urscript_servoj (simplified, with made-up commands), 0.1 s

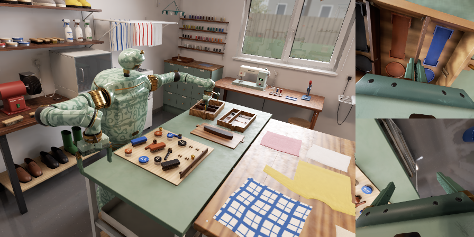R joints 131 81 -108 91 -131 128 -24, 432 -527 174, 1 0 -100, -21 -98 0, 110. L joints 98 94 -94 83 122 -103 29, 363 639 49, 0 0 -100, 13 -99 0, 5. Torso joints 286. Base. Camera 1098 -997 757, -48 77 -42, 83 55 7
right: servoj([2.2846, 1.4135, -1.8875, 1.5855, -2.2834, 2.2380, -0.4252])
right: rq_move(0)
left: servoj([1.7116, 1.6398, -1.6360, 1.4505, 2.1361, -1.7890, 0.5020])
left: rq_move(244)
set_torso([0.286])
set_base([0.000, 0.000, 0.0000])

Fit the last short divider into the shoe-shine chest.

left: servoj([1.6913, 1.6369, -1.6541, 1.4474, 2.1198, -1.7392, 0.4815])
left: rq_move(255)
set_base([0.000, 0.000, 0.0001])
